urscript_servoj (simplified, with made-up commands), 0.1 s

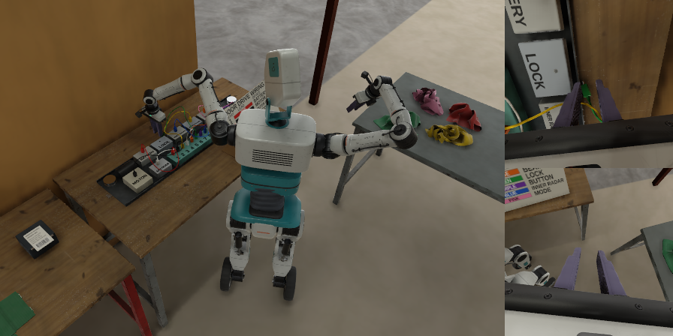R joints 31 128 -12 117 140 -66 -22, 369 -354 337, 41 29 -87, 57 -82 0, 31. L joints 109 23 114 83 73 63 52, 333 648 50, 11 0 -99, 47 88 5, 28. Torso joints 375. Base. Camera -1241 -21 1496, 69 6 -72, 13 -99 5
right: servoj([0.5360, 2.2297, -0.2071, 2.0492, 2.4519, -1.1602, -0.3851])
right: rq_move(193)
left: servoj([1.9111, 0.4002, 1.9937, 1.4572, 1.2742, 1.0991, 0.9137])
left: rq_move(199)
set_torso([0.375])
set_base([0.000, 0.000, 0.0000])

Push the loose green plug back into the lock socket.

right: servoj([0.5381, 2.2290, -0.2083, 2.0495, 2.4529, -1.1608, -0.3859])
left: servoj([1.7876, 0.3168, 1.9678, 1.3643, 1.1944, 1.1393, 1.1902])
set_base([0.000, 0.000, -0.0002])
